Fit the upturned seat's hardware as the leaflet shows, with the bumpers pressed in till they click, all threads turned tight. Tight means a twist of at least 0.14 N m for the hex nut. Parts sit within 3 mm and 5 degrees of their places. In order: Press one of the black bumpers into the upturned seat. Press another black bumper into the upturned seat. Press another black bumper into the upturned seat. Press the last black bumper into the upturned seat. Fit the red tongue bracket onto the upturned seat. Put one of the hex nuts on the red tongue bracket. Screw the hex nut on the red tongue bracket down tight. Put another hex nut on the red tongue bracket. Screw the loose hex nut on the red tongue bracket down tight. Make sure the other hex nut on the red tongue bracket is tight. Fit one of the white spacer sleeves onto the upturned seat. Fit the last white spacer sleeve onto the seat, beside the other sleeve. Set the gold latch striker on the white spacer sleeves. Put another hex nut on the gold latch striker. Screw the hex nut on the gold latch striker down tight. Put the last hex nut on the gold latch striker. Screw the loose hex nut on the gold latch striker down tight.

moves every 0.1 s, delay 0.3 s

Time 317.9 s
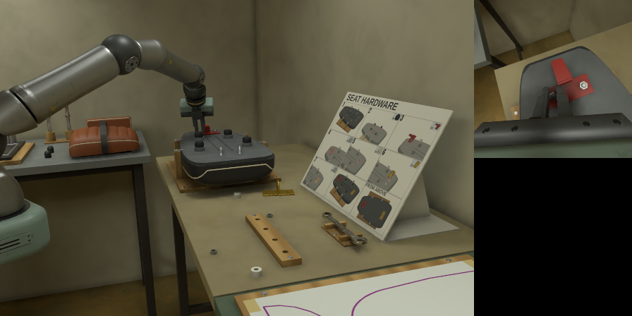C514 R463574654500586552600500500012e426504544

R502501499500536500500
R503501498500541500500
R503501498499543500500
R502501498499539500500
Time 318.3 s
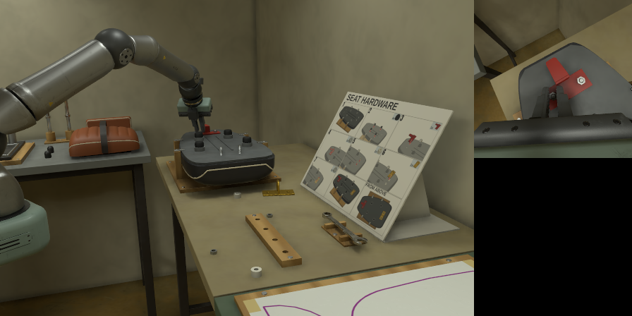C514 R464574654512586550597500476012e420498546

R501500498500532500500
R500500499500521500510
R500500500500509500509
hold
